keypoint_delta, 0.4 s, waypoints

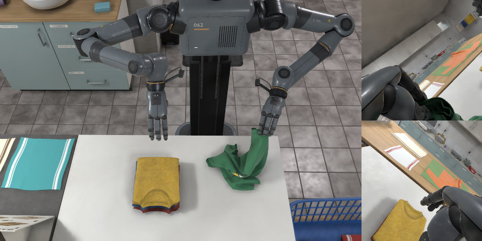R -95 1001 747, 0 100 0, -1 0 -100, 96, tips 17 -13 122, 29 106 123, 6 107 125, -18 107 121. L 275 1066 753, -19 83 -52, 30 56 77, 0, tips 16 -37 125, 24 -53 126, 6 -53 125, -13 -48 121. Base. Camera 1284, -2 80 60, 100 3 0

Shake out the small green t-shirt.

R500500500 L502496499499496495502501502t506458477i498526487m500513492r500500500 B500500500
